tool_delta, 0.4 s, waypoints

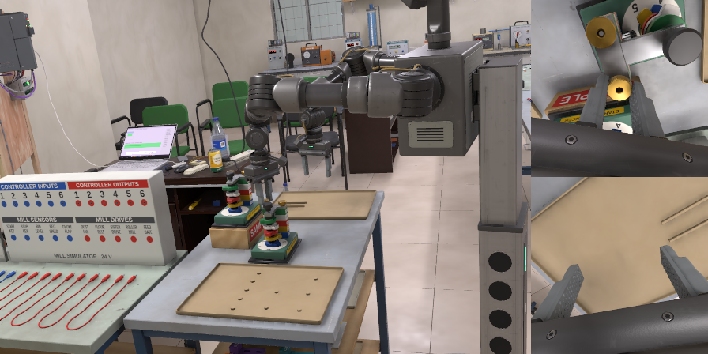R 125 595 2066, 0 100 0, -82 0 58, 86. L -69 578 1767, 0 100 0, -73 0 -68, 25. Base. Camera 746, -3 27 96, 99 12 0

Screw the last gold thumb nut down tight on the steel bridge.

R500500500 L500500502500500523485 B500500500
